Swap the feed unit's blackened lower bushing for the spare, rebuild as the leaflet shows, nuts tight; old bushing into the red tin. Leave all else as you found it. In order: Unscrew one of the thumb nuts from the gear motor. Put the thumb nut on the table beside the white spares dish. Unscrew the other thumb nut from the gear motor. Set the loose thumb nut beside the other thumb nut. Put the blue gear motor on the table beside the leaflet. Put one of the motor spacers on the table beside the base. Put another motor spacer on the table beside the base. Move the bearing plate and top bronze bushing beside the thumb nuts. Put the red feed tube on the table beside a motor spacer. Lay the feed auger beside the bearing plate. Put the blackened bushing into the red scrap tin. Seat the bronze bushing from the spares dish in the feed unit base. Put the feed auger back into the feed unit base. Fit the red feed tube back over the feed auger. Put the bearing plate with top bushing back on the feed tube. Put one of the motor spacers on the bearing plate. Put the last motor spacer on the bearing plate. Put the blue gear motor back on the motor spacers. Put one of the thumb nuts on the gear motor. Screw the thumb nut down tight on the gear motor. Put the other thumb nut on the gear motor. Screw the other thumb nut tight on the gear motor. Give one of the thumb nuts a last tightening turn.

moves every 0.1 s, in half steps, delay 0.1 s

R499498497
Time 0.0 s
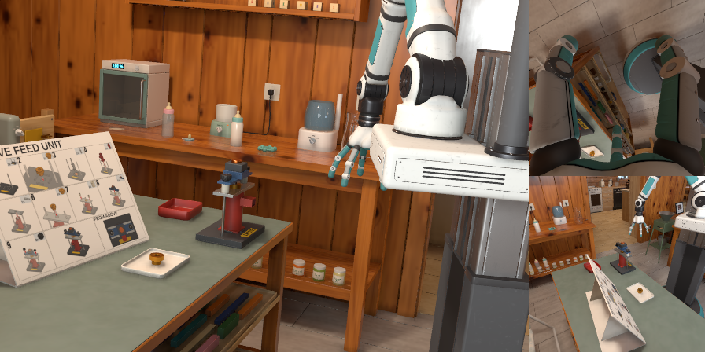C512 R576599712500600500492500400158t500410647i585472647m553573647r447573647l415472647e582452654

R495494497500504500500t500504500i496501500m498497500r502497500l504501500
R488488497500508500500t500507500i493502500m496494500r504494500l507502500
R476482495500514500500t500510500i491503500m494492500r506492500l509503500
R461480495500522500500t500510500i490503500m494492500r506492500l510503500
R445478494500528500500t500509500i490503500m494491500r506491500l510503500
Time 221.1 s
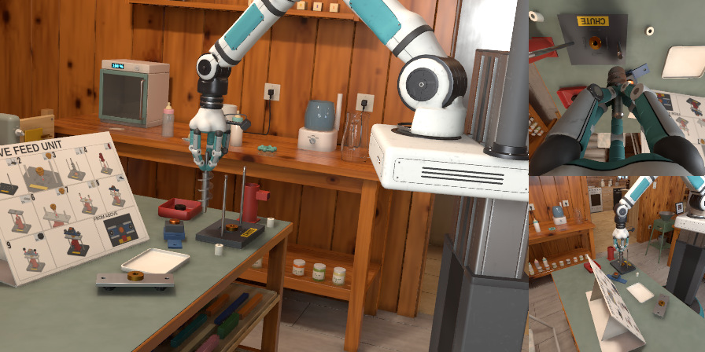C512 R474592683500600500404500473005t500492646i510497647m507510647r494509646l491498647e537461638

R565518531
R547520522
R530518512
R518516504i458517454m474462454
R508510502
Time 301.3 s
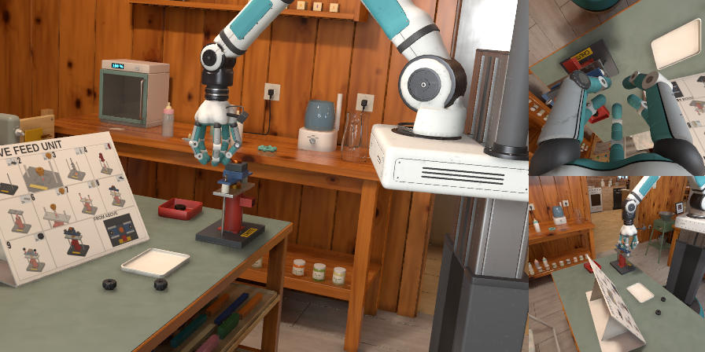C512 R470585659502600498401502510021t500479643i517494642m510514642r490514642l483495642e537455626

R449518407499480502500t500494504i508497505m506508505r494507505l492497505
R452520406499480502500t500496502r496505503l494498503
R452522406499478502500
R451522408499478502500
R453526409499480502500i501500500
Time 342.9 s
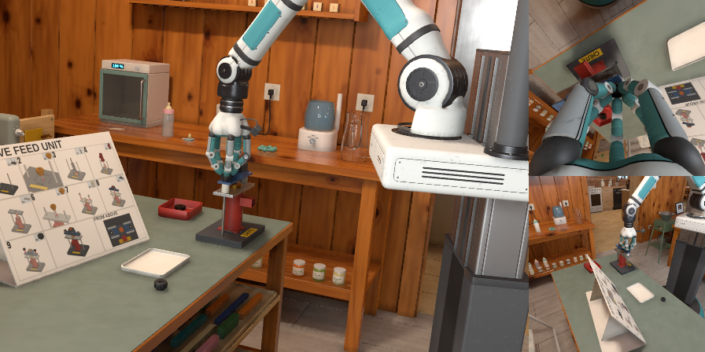C512 R482592674499600500404499529015t500484646i515495647m510513647r492512646l485495646e540455633

R504506497498600499500r498501501l499500501
R504504497498602499500
R504504497498602499500r497501501
R504506497497602501500l499498501
R504506497499604502500r497501501
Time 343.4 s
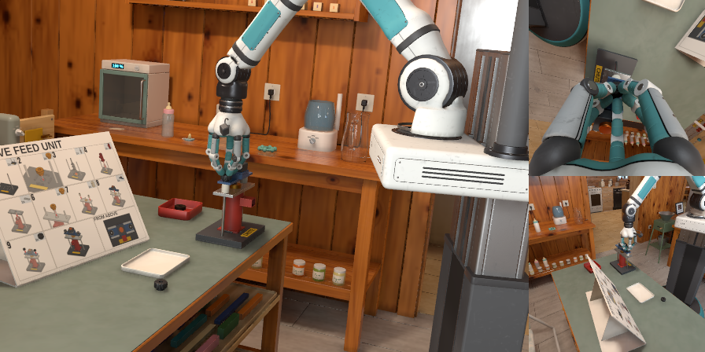C512 R482592674500600500464500593016t500484646i515495647m510513647r492513646l485497646e540455633

R504506497500604500500r497501501l500497501
R504504497498602499500
R504504497497602501500l499496501
R504504497499602502500r497501501
R504504497500602500500r497501502l499496502
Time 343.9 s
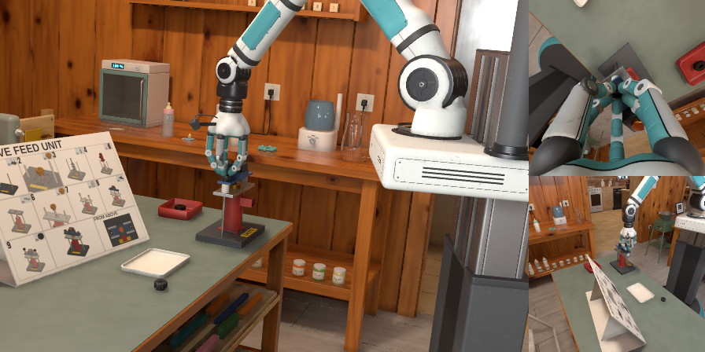C512 R482592674500600500554500584016t500484646i515495647m510513647r491513646l485496646e540455633

R504504495500604500500
R504504495500604500500l498497502
R504506497499602502500
R502506496499602502500r496501502
R502506496500602500500
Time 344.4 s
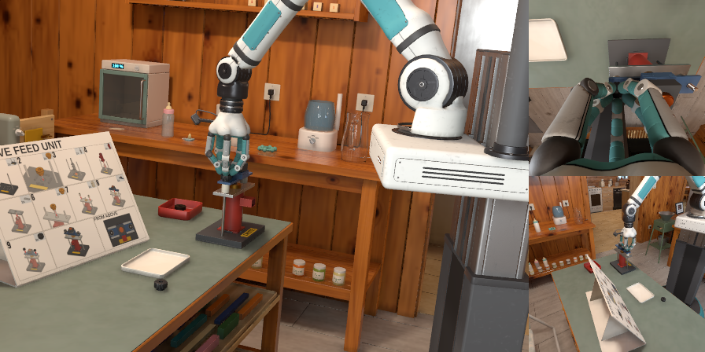C512 R482592674499600500600501506016t500484646i515495647m510513647r492513646l486495646e540455633

R501506498500594500500r495502502l496497502
R501504498500558500500r495502502l496497502
hold
Rr495502502l496497502
R503504499500502500500r501500499l495497502
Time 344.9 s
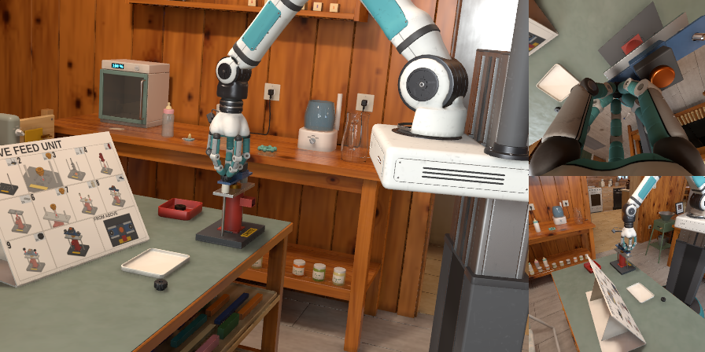C512 R482592673500600500593500464018t500484646i516495647m510513647r487514648l487495646e540455633

R503502499r503499499
R503494499l494497503
R502484496t500498500i502499499m501502500r501501499l492496503
R501480494500498500500t500494500i505498499m503504500r498504499l492497501
R499482488500492500500t500491500i509497500m505507500r495507500l493499499
R496492476500484500500t500491500i509497500m505507500r495507500
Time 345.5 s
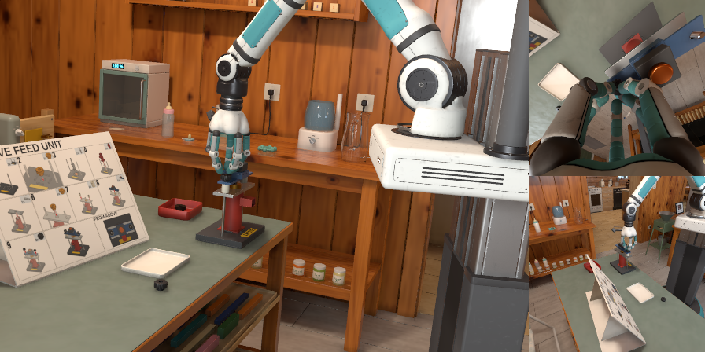C512 R482589673500600500594500465022t500481646i518494646m511515646r489515646l479492648e542454632

R490504464500476500500i506498501
R487512454500470500500
R486518449500466500500
R486520447500464500500
R486520447499462502500
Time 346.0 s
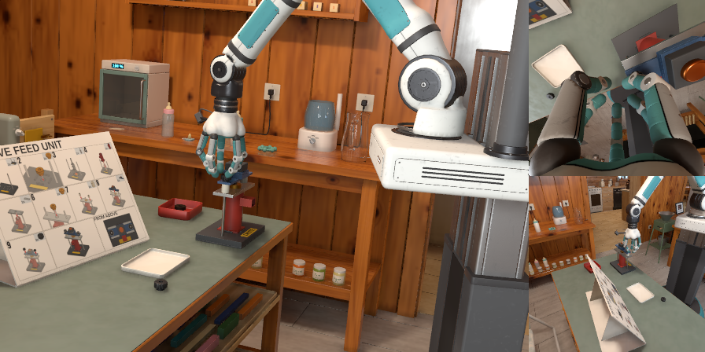C512 R479592662500600500599500490037t500473646i525492647m515521646r485521646l475492647e538454627

R486522447499462502500
R486522447500464500500
R485522448500464500500
R485522448500462500500
R486524447500462500500
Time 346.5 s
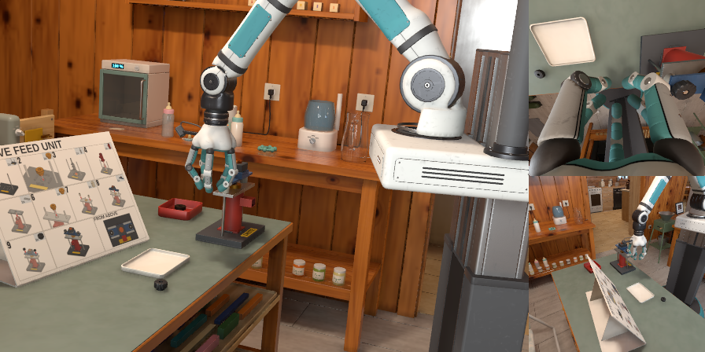C512 R474598647500600500597500525037t500473646i525492647m516521646r485521646l475492647e533457622

R485524448499462502500
R486524449499464502500
R486524449500464500500
R485522448500464500500
R485524448497462501500
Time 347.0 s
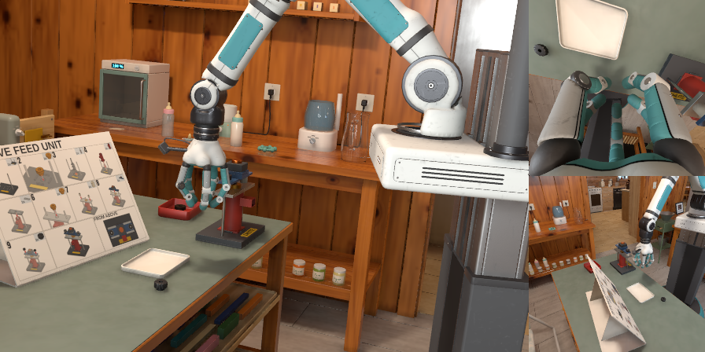C512 R469605633500600501582500557037t500473646i525492647m516521646r485521646l475492647e527460616

R486524449497462501500
R486524449500464500500
R484526450500464500500
R484526450499462502500
R486526449499462502500
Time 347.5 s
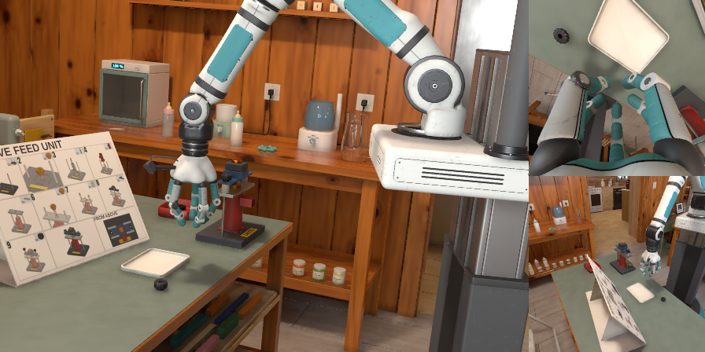C512 R465612619500600500558500582037t500473646i525492647m516521646r485521646l475492647e521466610

R486524449500464500500
R486526451500464500500
R486526451500462500500
R486526451499462502500
R487528452499464502500
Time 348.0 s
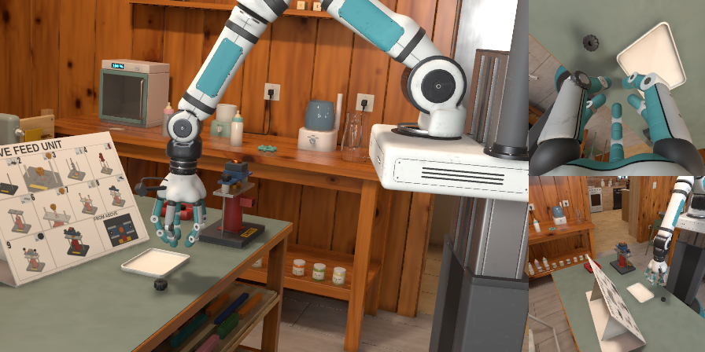C512 R460620604500600501522499597037t500473646i525492647m516521646r485521646l475492647e515472602

R485528453499464502500
R487528454498464499500
R488526456498466499500
R490524464500470500500
R493520472499476502500
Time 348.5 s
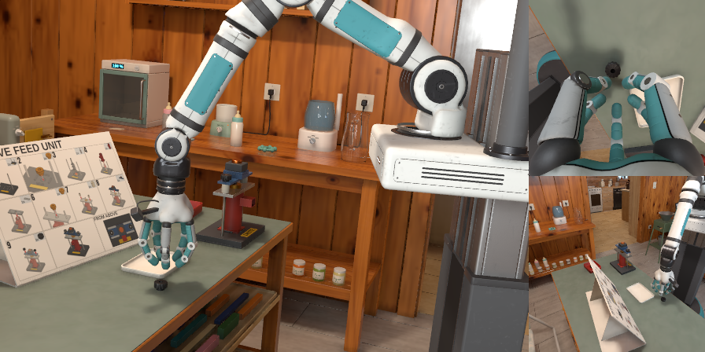C512 R456628593500600500493500600037t500473646i525492647m516521646r485521646l475492647e511479595

R496514480499482502500
R497510488500488500500
R499508493500492500500
R501506498
R502502501499498502500
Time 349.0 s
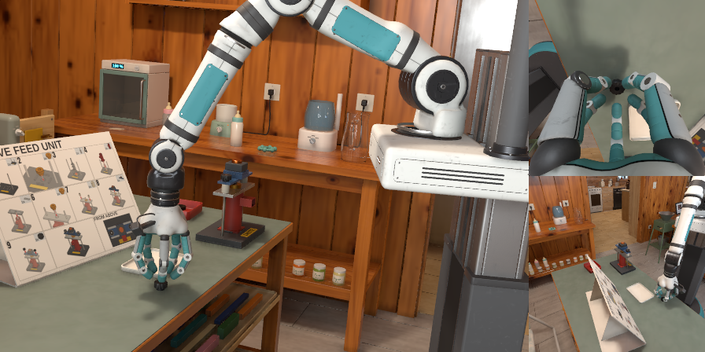C512 R455632588500600500480500598037t500473646i525492647m516521646r485521646l475492647e509483593

hold
R502498501
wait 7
R501498503
hold
R503498504
hold
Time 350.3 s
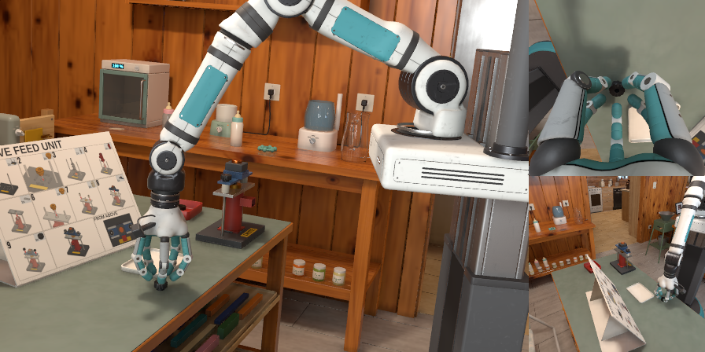C512 R454632588499600500479500598037t500473646i525492647m516521646r485521646l475492647e509483593

hold
R501500503
R501506503
R503514504499498497500
R503516504
R503514504500500500500
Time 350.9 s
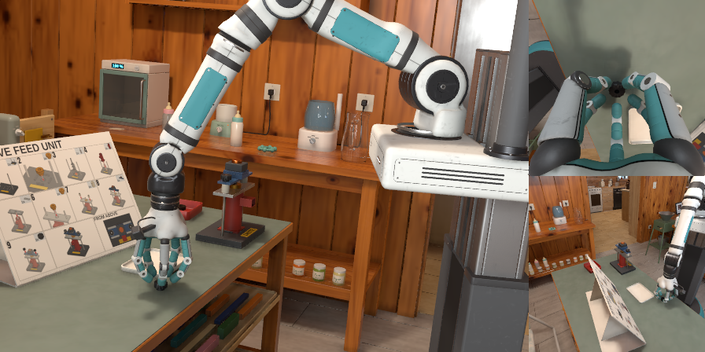C512 R455634589500600500478500598037t500473646i525492647m516521646r485521646l475492647e508485593

R502510501
R502506501
hold
hold
Rt500501500i498501499m499499500r501499500l503501499
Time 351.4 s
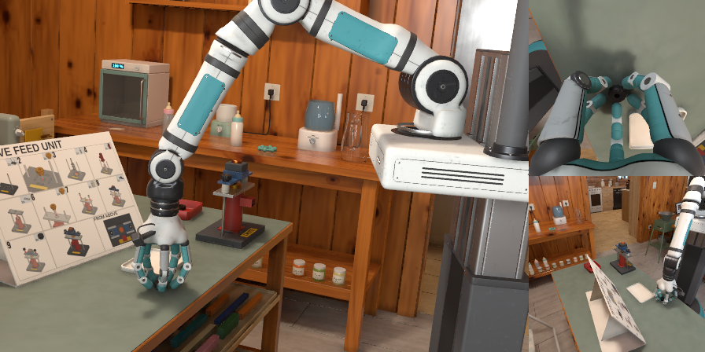C512 R455636589500600500479500598037t500473646i525492647m515521646r485521646l475492647e507486593

Rt500505500i494502499m497496500r503496500l506502499
Rt500508500i491503500m495493500r505493500l509503500
Rt500511500i489503500m494491500r506491500l511504500
Rt500509500i492502500m495493500r505493500l508503500
Rt500504497i492502495m496494495r505494495l508503494
Rt500510492i484505488m490487488r510486488l517505487
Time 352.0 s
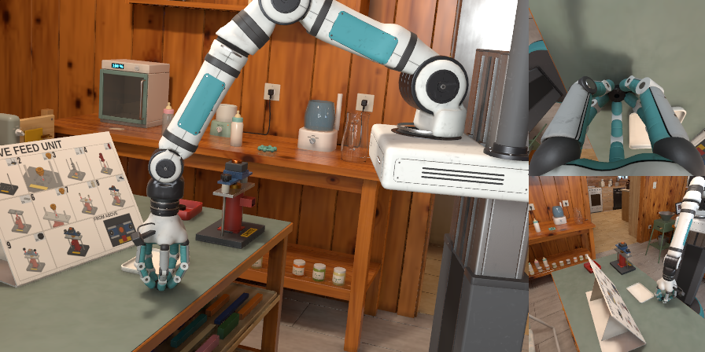C512 R455636589500600500479500598024t500480648i519494649m512516649r488517649l481494649e507486593

Rt500514489i478507484m487482484r513481484l522507483
Rt500514491i479507486m488484487r512483487l521507486
Rt500513492i480507487m489485489r511484488l520508488
Rt500513493l519508488
Rm489484489
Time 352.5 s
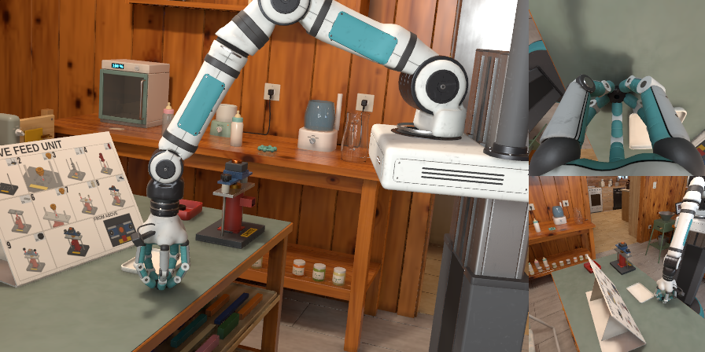C512 R455636589500600500479500598022t500481645i519494646m511515645r489516646l482493646e507486593

hold
hold
R502490501
R501478503500498500500
R502460505500494500500
R506446512500488500500
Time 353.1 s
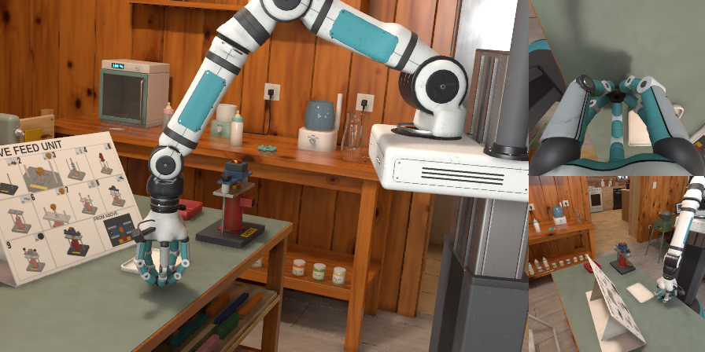C512 R454632589500600500477500597022t500481645i519494646m511515645r489516645l482494646e509483594

R512428526500480500500
R516416541500476500500
R521414559500472500500
R526418572500472500500r510483489
R528426582500472500500
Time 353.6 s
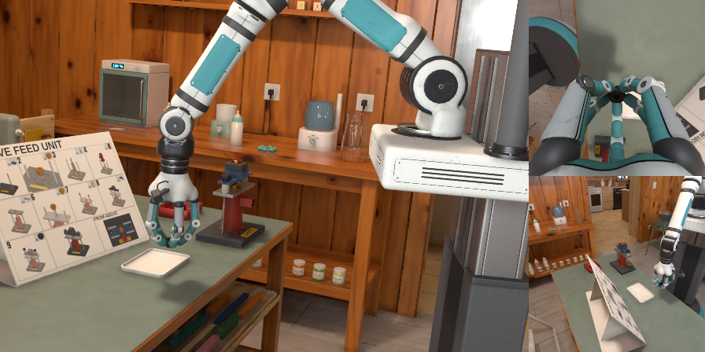C512 R459611601499600500455500590022t500481645i519494646m511515645r489516645l482494646e520466601

R529432587501470498500
R531440592501470498500
R530444594501470498500
R532450595501472498500
R533452598501472498500
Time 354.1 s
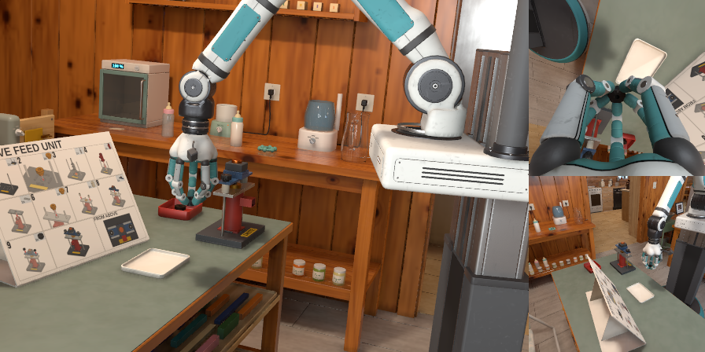C512 R467595626500600500433500574022t500481645i519494646m511515645r489516645l482494646e532455612

R534456600500470500500
R534460600500470500500
R536464601501470498500
R535466603501470498500
R535468603502472501500
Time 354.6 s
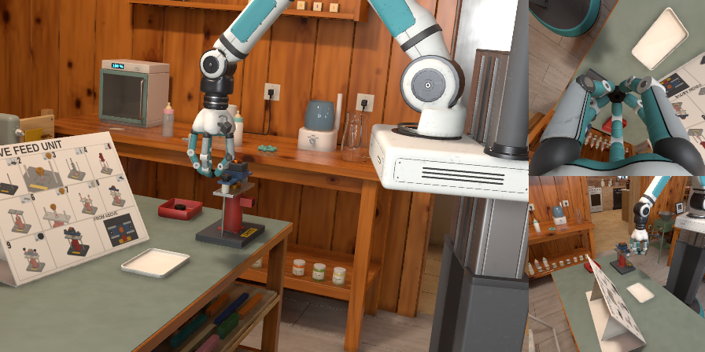C512 R477584656500600499413500550022t500481645i519494646m511515645r489516645l482494646e541450622

R535472603502472501500
R535476603503470499500
R536480606501470498500
R536484606500472500500
R537490604500472500500
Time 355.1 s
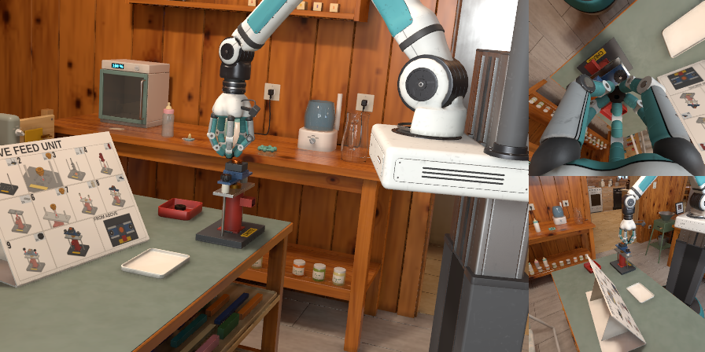C512 R485579681500600499404500528022t500481645i519494646m511515645r489516645l482494646e547451633

R534496596503472499500
R531502588503474499500
R525510569502480501500
R519516549502486501500
R510518529502490501500
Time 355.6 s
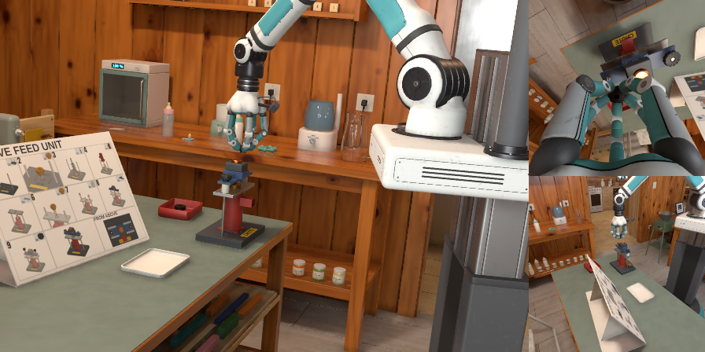C512 R492581703500600500400500507022t500481645i519494646m511515645r489516645l482494646e548456643

R507516514500494500500
R504512506500496500500i480506487r510482488
R504508500
R504504497503498499500
hold
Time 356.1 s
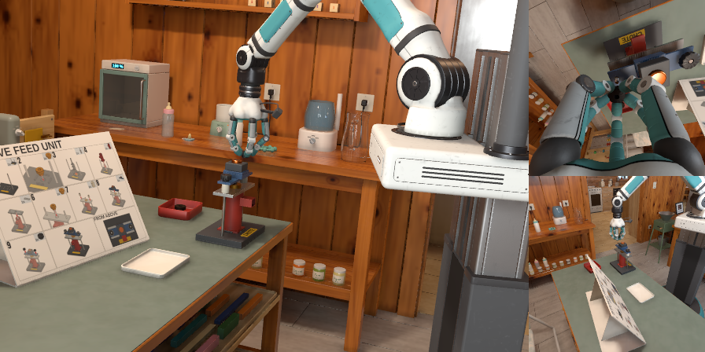C512 R493585705501600500400500503022t500481645i518494645m511515645r489515645l482494646e547459646

hold
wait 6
R502496496
hold
hold
hold
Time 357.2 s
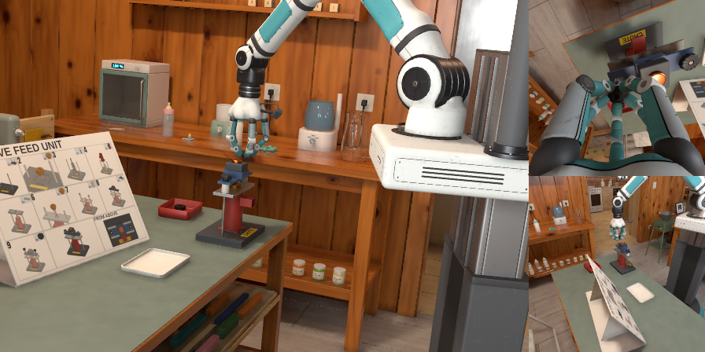C512 R493585704501600500400501503022t500481645i518494645m511515645r489515645l482494646e547458645

R503510499499500502500
R504518497
R504520497
R502518496m490484490l519508488
R501514498
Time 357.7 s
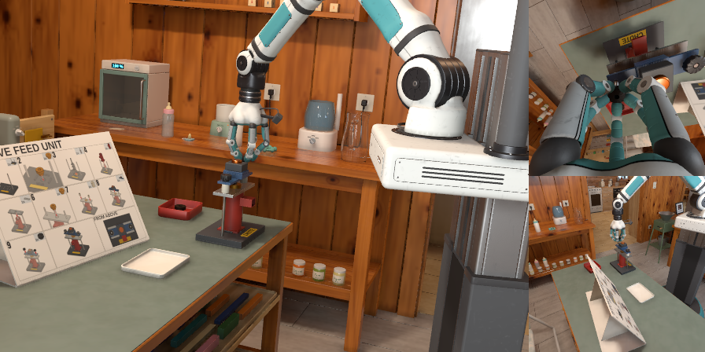C512 R493590704500600500400500503022t500481645i518494645m511515645r489515645l482494646e546460647

R501508498
R503504499
R503504499
R501506498
R501506498
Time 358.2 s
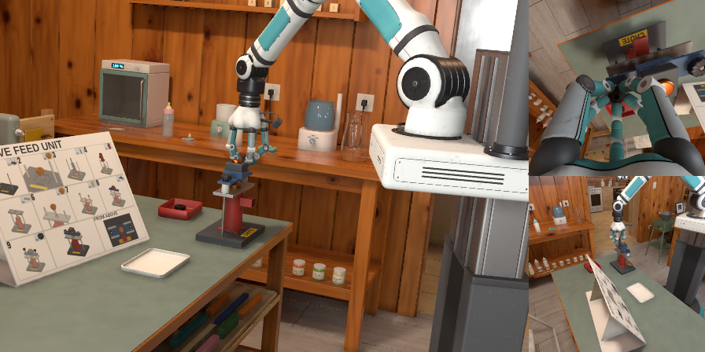C512 R493592704500600500400500503022t500481645i518494645m511515645r489515645l482493646e545461648

hold
hold
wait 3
R501502498
R501506498
R501508498
